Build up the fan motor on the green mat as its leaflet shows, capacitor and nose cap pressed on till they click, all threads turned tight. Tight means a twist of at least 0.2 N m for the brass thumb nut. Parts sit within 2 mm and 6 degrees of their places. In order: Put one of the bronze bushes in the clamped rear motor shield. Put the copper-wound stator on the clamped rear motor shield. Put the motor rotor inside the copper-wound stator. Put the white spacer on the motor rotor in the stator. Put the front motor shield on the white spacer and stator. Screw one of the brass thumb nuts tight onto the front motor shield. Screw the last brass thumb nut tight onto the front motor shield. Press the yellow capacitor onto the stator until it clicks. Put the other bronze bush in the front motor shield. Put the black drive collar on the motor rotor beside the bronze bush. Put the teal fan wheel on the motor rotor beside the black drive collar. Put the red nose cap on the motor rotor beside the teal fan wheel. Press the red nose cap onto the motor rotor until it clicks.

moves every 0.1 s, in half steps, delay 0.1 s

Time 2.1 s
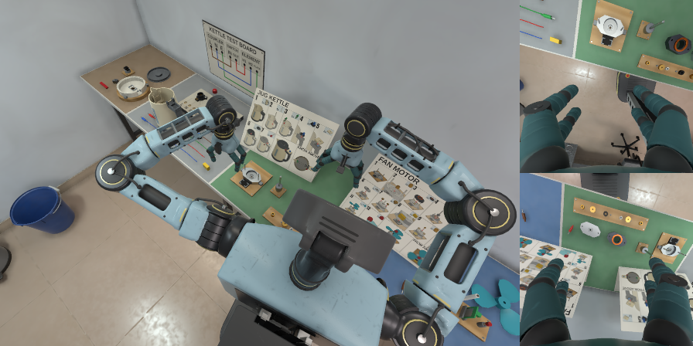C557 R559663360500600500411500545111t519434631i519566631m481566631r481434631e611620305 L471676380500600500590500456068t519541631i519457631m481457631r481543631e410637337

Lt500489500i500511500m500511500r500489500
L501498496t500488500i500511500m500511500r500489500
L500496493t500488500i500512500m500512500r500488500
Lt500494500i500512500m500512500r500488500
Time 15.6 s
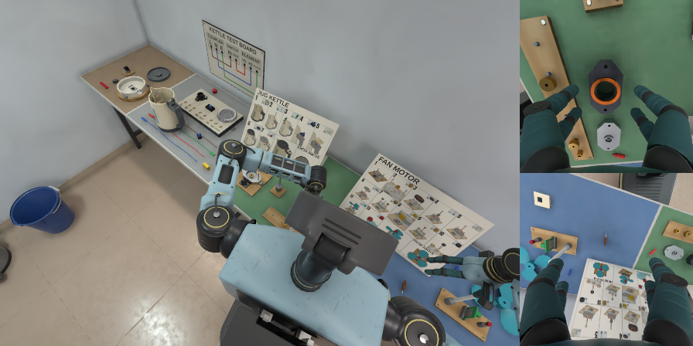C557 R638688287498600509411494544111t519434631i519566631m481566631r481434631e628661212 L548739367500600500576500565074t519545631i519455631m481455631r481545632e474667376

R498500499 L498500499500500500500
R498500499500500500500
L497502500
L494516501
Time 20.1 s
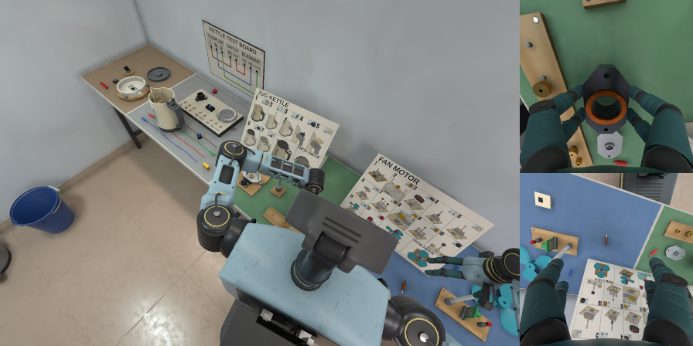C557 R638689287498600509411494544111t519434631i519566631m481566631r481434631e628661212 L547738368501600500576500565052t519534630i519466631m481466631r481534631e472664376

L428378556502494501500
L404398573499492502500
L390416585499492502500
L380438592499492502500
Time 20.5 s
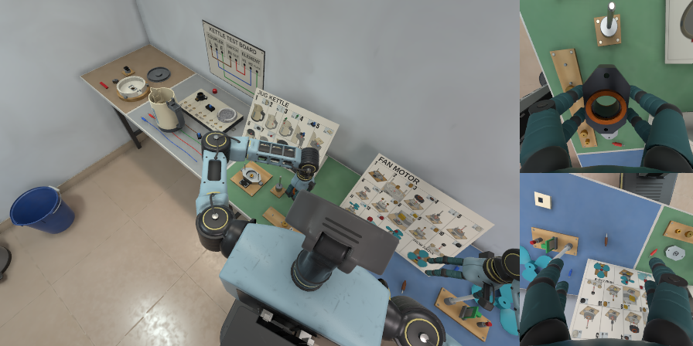C557 R638689287497600509411494544111t519434631i519566631m481566631r481434631e628661212 L535718377501600500574499567052t519534630i519466631m481466631r481534631e455656375

L376454597500490503500
L373472597500490503500e408484465
R498498499 L372486599502490501500e419488464
L373508597500490500500e434500465
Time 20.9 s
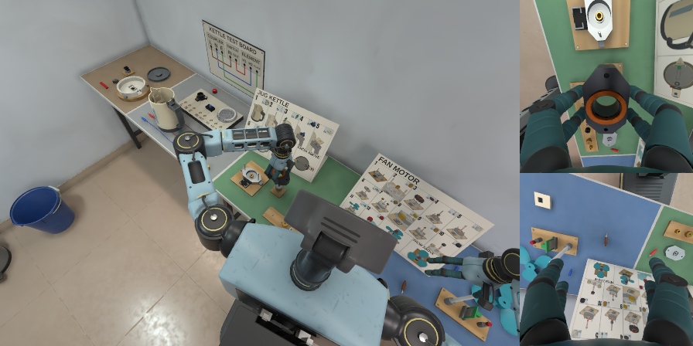C557 R638689287498600509411494544111t519434631i519566631m481566631r481434631e628661212 L513711394500600500570500571052t519534630i519466631m481466631r481534631e439653370

L378530591500492500500e447504470
L402554573502492501500
L427568553
L458566529502496501500
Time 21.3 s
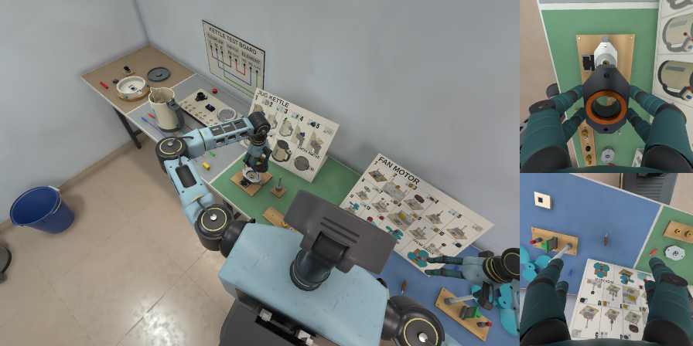C557 R638688287498600509411494544111t519434631i519566631m481566631r481434631e628661212 L494718409501600500566500575052t519534630i519466631m481466631r481534631e431655365

L479554511
L493530502
hold
hold
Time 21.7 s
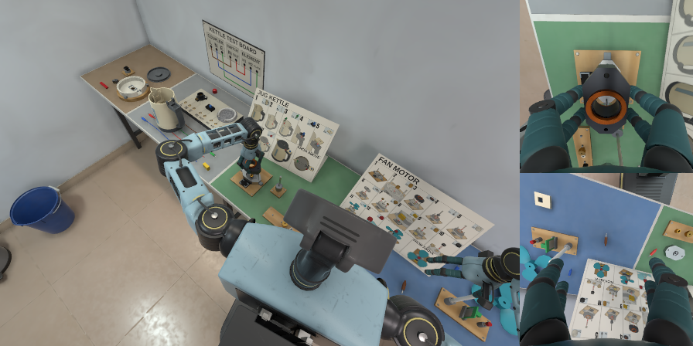C557 R638689287498600508411494544111t519434631i519566631m481566631r481434631e628661212 L490727412500600500566500576052t519534630i519466631m481466631r481534631e432657365

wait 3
L500496497
L501496498
hold
hold
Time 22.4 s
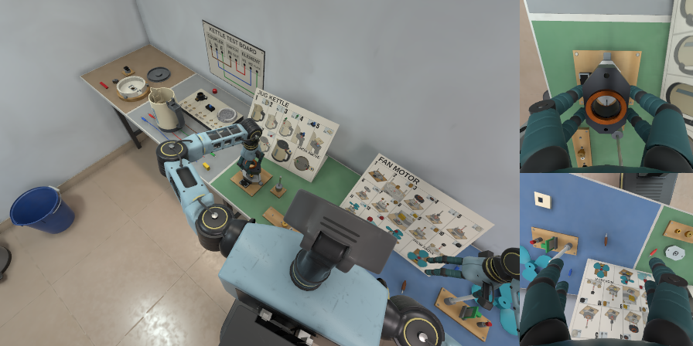C557 R638689287498600508411494544111t519434631i519566631m481566631r481434631e628661212 L490728412500600500565500576052t519534630i519466631m481466631r481534631e432657365

hold
L500504497
L501512496
L501518496
L502518497
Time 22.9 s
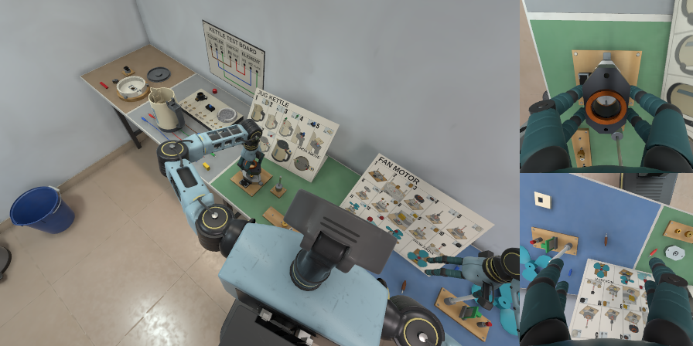C557 R638689287498600508411494544111t519434631i519566631m481566631r481434631e628661212 L491730412500600500565500576052t519534630i519466631m481466631r481534631e432658365

L500518497
L500516497
L500508497
hold
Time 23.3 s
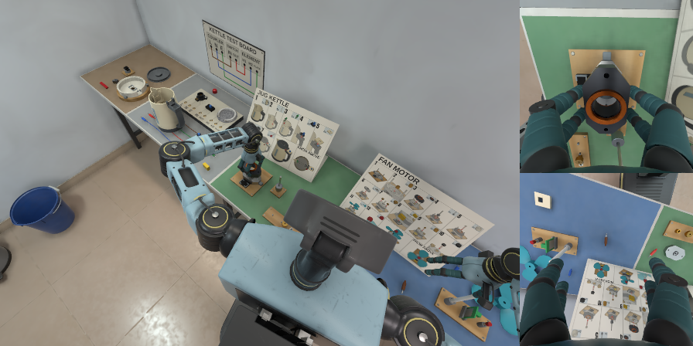C557 R638689287498600508411494544111t519434631i519566631m481566631r481434631e628661212 L491734412500600500565500576052t519534630i519466631m481466631r481534631e433659366

hold
hold
L500518497
L500540497
L500548497
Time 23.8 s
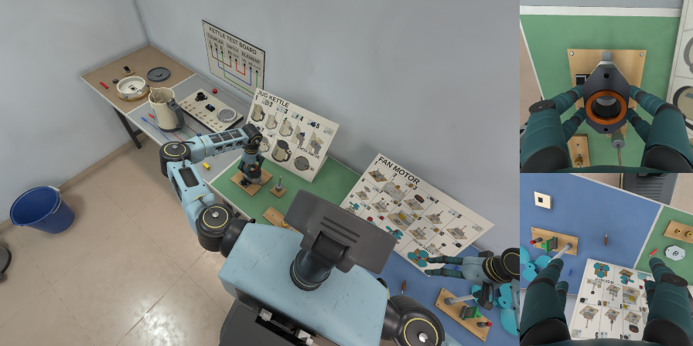C557 R638689287498600509411494544111t519434631i519566631m481566631r481434631e628661212 L491736412500600500565500576052t519534630i519466631m481466631r481534631e434660366

L498536499
L498518499
L500504497
hold
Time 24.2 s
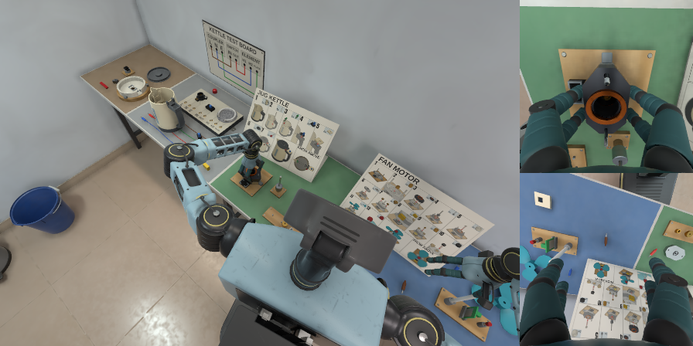C557 R638689287498600508411494544111t519434631i519566631m481566631r481434631e628661212 L491743412500600500566500576052t519534630i519466631m481466631r481534631e435662367

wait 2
L500498497t500489498i500518496m500519496r500482496
Lt500496499i500506499m500506499r500494499
Lt500501500i500499500m500499500r500501500
Lt500503500i500497500m500497500r500503500
Lt500505500i500495500m500495500r500505500
Lt500509500i500491500m500491500r500509500
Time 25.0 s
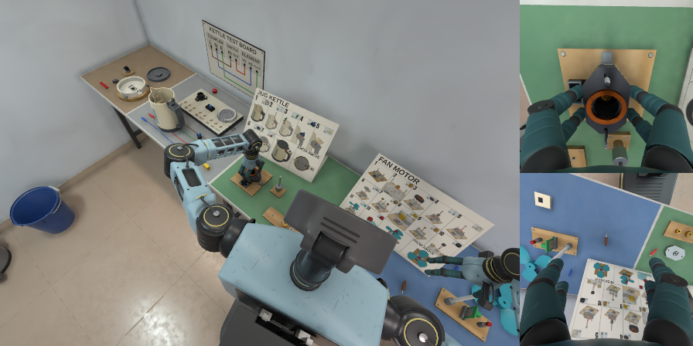C557 R638689287498600509411494544111t519434631i519566631m481566631r481434631e628661212 L491743412500600500565500576057t519537630i519463631m481463631r481537631e435662367

hold
Lt500504500i500495500m500495500r500505500
hold
hold
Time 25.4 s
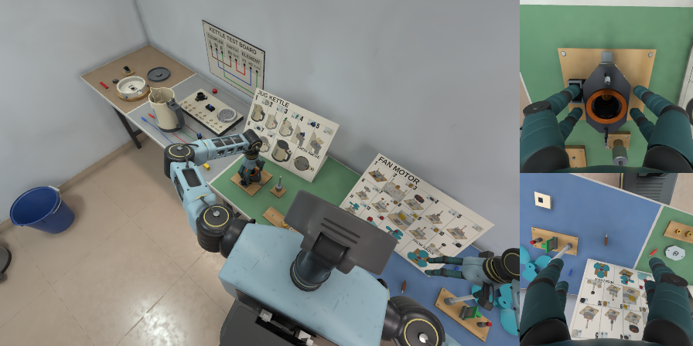C557 R638689287498600509411494544111t519434631i519566631m481566631r481434631e628661212 L491743412500600500565500576072t519544631i519456631m481456631r481544631e435662367

Lt500500501
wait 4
L498470499t500489500i500512500m500512500r500488500
L500440500
L505420496t500489500i500512500m500512500r500488500
L513418490498500499500t500488500i500512500m500512500r500488500
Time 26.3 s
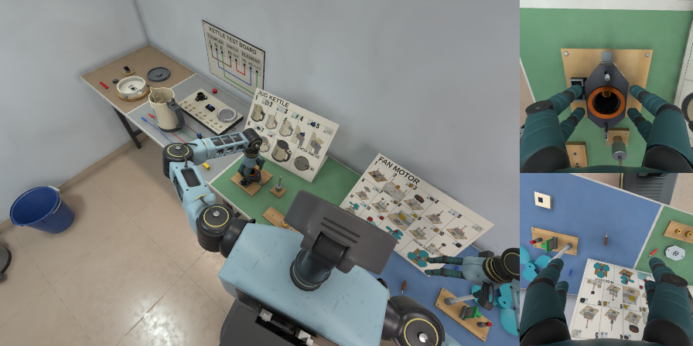C557 R638689287498600509411494544111t519434631i519566631m481566631r481434631e628661212 L491737412500600500565500576054t519535632i519465631m481465631r481535631e433659366

L541422473495502496500t500488500i500512500m500512500r500488500
L571426456492502491500t500487500i500512500m500512500r500488500
L599432439488502489500t500494500i500511500m500511500r500489500e536484522
L616438430487500488500t500494500i500505500m500506500r500495500e545482527
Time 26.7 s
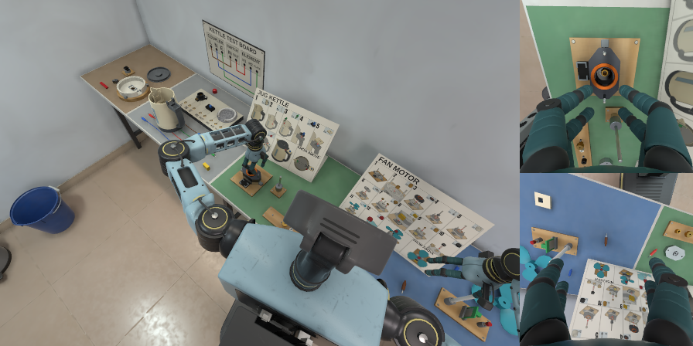C557 R638689287498600509411494544111t519434631i519566631m481566631r481434631e628661212 L499723407503600498566499575027t519521632i519478631m481478631r481522631e435656367

L617452428487500488500t500498500i500501500m500501500r500499500
L609466432490500487500t500492497i500508497m500508497r500492497
L586486447491500488500t500498500i500501500m500501500r500499500
L556500462493500492500i500502500m500501500r500499500
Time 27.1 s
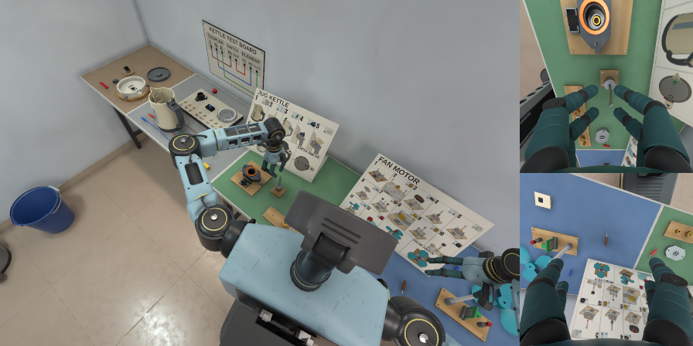C557 R638689287498600509411494544111t519434631i519566631m481566631r481434631e628661212 L520715395510599491566500575015t519515630i519484630m481484630r481516630e444655372

L529506479t500502501i500499501r500501501
hold
L502502497
hold
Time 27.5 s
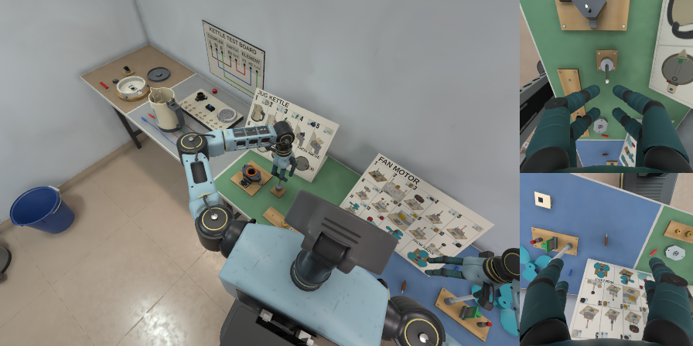C557 R638689287498600509411494544111t519434631i519566631m481566631r481434631e628661212 L525716392513599489566500575017t519516631i519483631m481483631r481516631e446656373

hold
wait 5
L497516500
L497532500500500497500
L497540500
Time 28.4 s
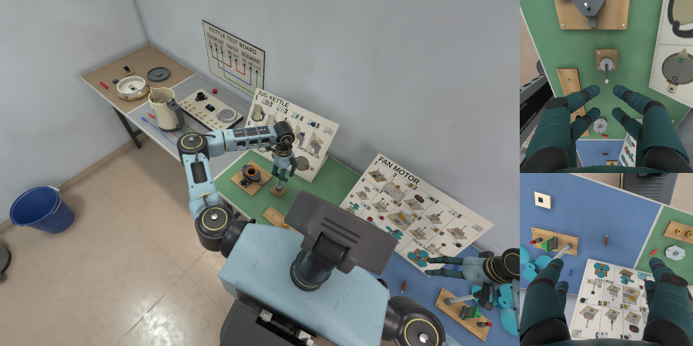C557 R638689287498600509411494544111t519434631i519566631m481566631r481434631e628661212 L525717392513599489566500575017t519516631i519484631m481483631r481516631e446657373

L497538500
L497534500500500500500
L497532498
hold
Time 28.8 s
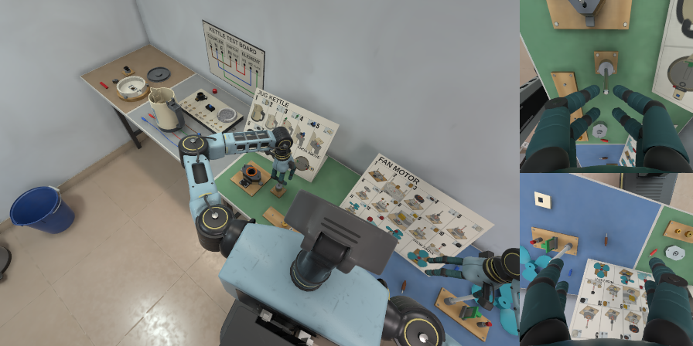C557 R638689287498600509411494544111t519434631i519566631m481566631r481434631e628661212 L525724392513598488566500575017t519516631i519484631m481483631r481516631e447659373

L500510497
L498502499
hold
hold
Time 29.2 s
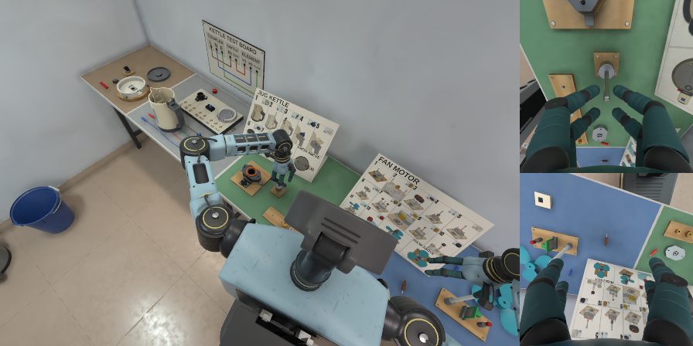C557 R638689287498600509411494544111t519434631i519566631m481566631r481434631e628661212 L525726392513598488566500575017t519516631i519484631m481483631r481516631e447660373

Lt500495500i500505500m500504500r500495500
hold
Lt500495500m500504500r500495500
Lt500495500i500505500m500504500r500495500
Lt500495500i500505500m500504500r500495500
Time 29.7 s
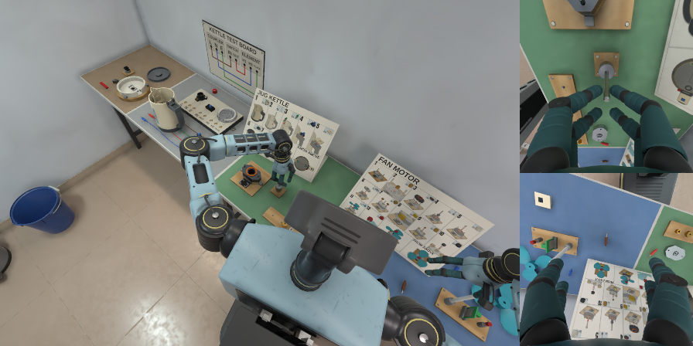C557 R638689287498600509411494544111t519434631i519566631m481566631r481434631e628661212 L525726392513598488566500575007t519511631i519488631m481487631r481512631e447660373

Lt500499500i500500501m500504500r500495500
Li500500499m500504500r500495500
Li500500499m500504500r500496500
Lm500504500
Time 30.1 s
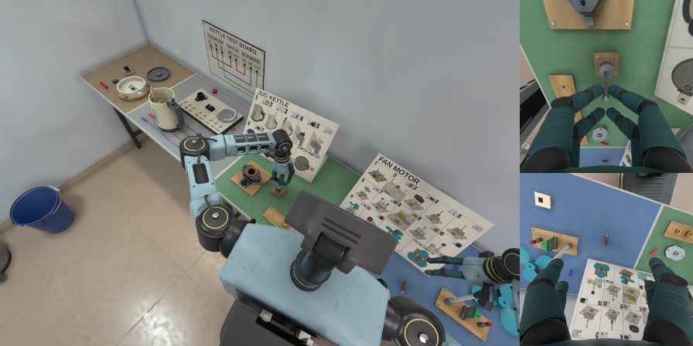C557 R638689287498600509411494544111t519434631i519566631m481566631r481434631e628661212 L525726392513598488566500575006t519510632i519488632m481491631r481506631e447660373

Lt500497499i500504499m500502499r500497499
Lt500493497i500509496m500507496r500492496
Lt500491496i500513495m500511494r500488494
Lr500489494
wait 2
L498472499
L494444501
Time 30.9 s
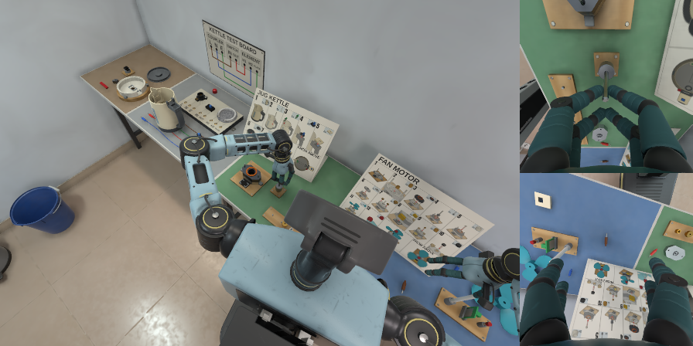C557 R638689287498600509411494544111t519434631i519566631m481566631r481434631e628661212 L525726392513598488566500575003t519509631i519489631m481493630r481505630e446660373

L480422510
L456416522
L424420540
L398430555
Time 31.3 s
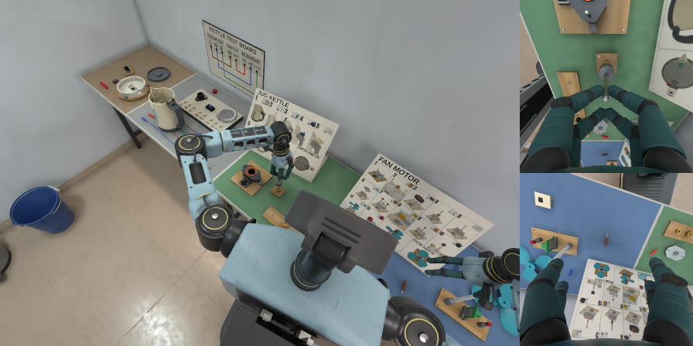C557 R638689287498600509411494544111t519434631i519566631m481566631r481434631e628661212 L521713394514598489566499575003t519509631i519489631m481493630r481505630e441655371

L382450566
L380470565
L399496554
L424518540
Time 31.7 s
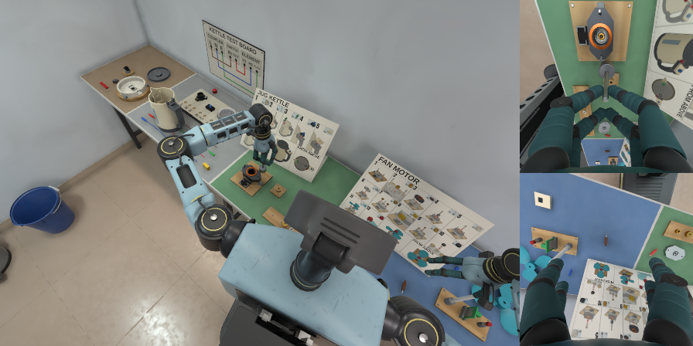C557 R638689287498600509411494544111t519434631i519566631m481566631r481434631e628661212 L501705405514598488566499575003t519509631i519489631m481493630r481505630e431653365

L457534523
L480538510
L493528502e498502499
Le498498499
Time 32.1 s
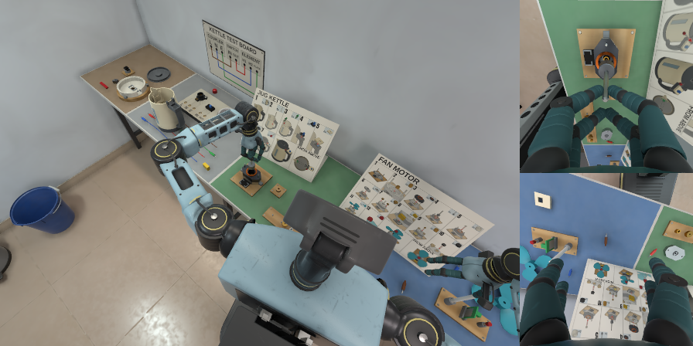C557 R638689287498600509411494544111t519434631i519566631m481566631r481434631e628661212 L494711410514598488566500575003t519509631i519489631m481493630r481505630e430655364

hold
hold
hold
hold
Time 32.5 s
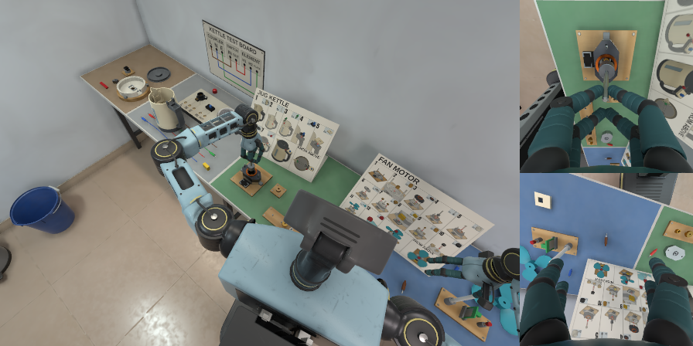C557 R638689287498600509411494544111t519434631i519566631m481566631r481434631e628661212 L494712410514598488566500575003t519509631i519489631m481493630r481505630e430654364

hold
hold
L501496498
hold
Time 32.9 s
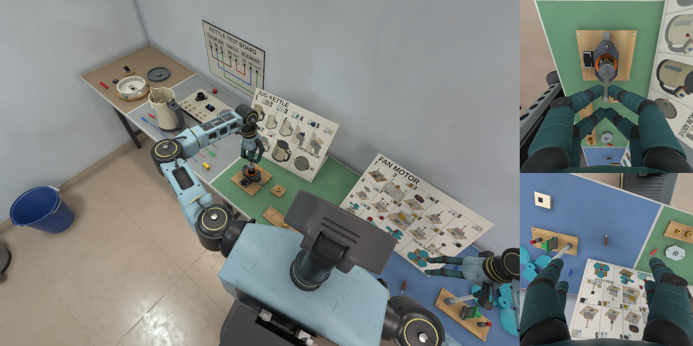C557 R638689287498600509411494544111t519434631i519566631m481566631r481434631e628661212 L494712410514598488566500575003t519509631i519489631m481493630r481505630e430654364

hold
hold
L500512497499500502500
L500524497498500503500
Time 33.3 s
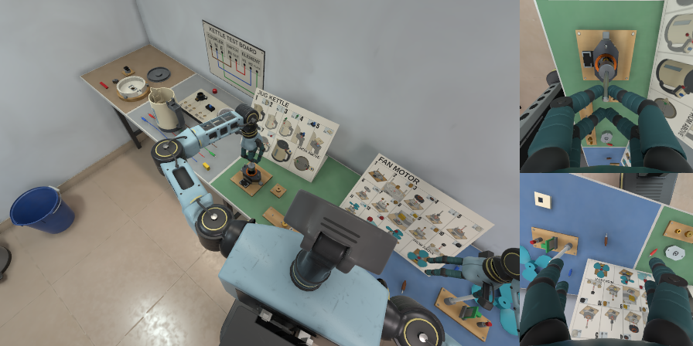C557 R638689287498600509411494544111t519434631i519566631m481566631r481434631e628661212 L494712410513598488566500575003t519509631i519489631m481493630r481505630e430654364

L500530497
L500528497
L500524497
L500524497
